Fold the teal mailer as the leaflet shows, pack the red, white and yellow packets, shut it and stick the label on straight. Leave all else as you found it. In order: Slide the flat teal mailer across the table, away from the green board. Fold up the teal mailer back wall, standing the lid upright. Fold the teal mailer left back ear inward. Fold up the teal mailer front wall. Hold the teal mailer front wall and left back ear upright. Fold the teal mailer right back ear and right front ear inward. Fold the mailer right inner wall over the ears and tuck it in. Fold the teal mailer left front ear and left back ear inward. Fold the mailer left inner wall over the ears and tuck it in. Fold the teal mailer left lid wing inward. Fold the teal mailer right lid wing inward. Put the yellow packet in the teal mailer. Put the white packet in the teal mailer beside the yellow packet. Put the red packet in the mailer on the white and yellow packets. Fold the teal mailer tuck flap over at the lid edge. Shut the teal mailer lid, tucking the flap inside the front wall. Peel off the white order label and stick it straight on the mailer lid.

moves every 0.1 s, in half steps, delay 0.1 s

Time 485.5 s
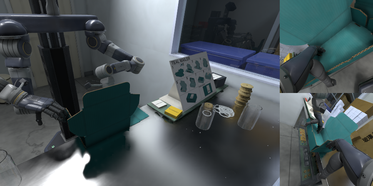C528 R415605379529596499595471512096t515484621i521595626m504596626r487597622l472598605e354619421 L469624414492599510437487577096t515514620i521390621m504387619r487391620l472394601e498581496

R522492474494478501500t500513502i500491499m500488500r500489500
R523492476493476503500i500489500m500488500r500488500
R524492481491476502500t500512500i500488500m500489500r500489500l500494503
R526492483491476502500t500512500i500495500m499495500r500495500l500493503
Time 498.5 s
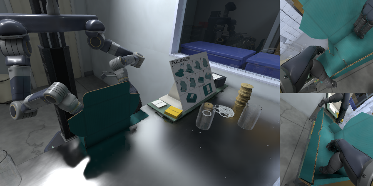C528 R451625387507599485593499536074t513503624i520594625m504591625r487593621l473591608e362613405 L488617426500600500437500577096t515519619i521387620m504386622r488386617l472389597e498579520

Rt502500500m500501500
Ri502498500
hold
Rt502499500
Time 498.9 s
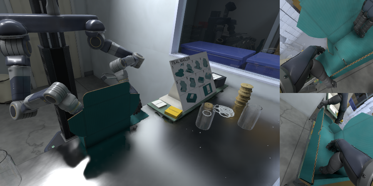C528 R451625387507599485593499536074t513503624i519593625m504592625r487593621l473591608e362613405 L489618426500600500436500577096t515519619i521387620m504386622r488386617l472389597e498579520

hold
Ri502499501
L498500498
hold
hold
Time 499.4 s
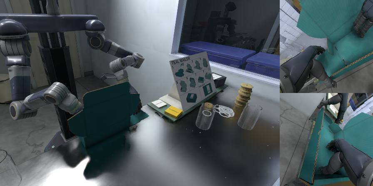C528 R451625387508599485593499536075t513503624i519593625m504592625r487593621l473591608e362613405 L488618426500600500436500577096t515519619i521387620m504386622r488386617l472389597e498579520

L502498492t500499501i500504502m500502501r500501501l500504503
L505498485t500491505i500512505m500511504r500509505l501509506
L506500481t500489505i500514504m500513503r500511504
L506500481t500491503m500511502r500512503l500506503
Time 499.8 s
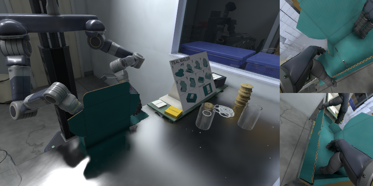C528 R451625387508599485593498536075t513503624i520593625m504592625r487593621l473591608e362613405 L489618424500600500436500577096t515516622i521395624m504393624r488391620l472395602e498579518

L500498482t501496501i500497499m500496499r500503501l500502501
L494498480t501495501i500495499m500494499
L490498480t501494502i500500501m500499501r499500500l500500501
L486496477t501491503i500505502m500504501r500505500l500503502
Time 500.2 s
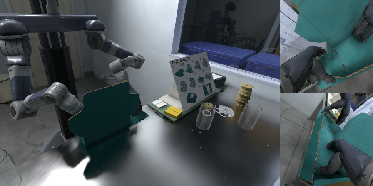C528 R451625387508599485593498536075t513503624i520593625m504592625r487593621l473591608e362613405 L489617420500600500437500577096t514509623i521396624m504394624r488397622l472398603e499579514

L477498475t501488502i500508502m500508501r500508500l500506503
L467498471t502489501i500507501e503498458
L459498469t502492501i500505501r500499500l501500500e502496451
L458498467t502494500i500504500m500503500r500497500l500498499e498500451
